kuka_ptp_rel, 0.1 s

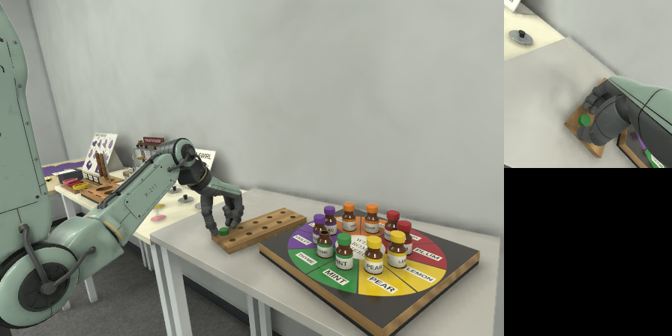R joints -53 -9 121 -12 -77 18, 354 326 44, 0 0 -100, 83 56 0, 39, tips 19 27 149, 31 85 150, 8 85 150, -13 49 79. Torso joints 692. Base. Camera 307 -401 384, 19 95 -24, 97 -22 -8

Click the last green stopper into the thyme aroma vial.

PTP_REL {A1 -0.01, A2 -0.04, A3 -0.21, A4 -0.02, A5 0.24, A6 0.06}
GRIP(30.8)
SET_thumb({thumb_x 0.0, thumb_y 1.6, thumb_z 0.0})
SET_index({index_x 0.0, index_y -1.4, index_z 0.0})
SET_middle({middle_x 0.0, middle_y -1.5, middle_z 0.0})
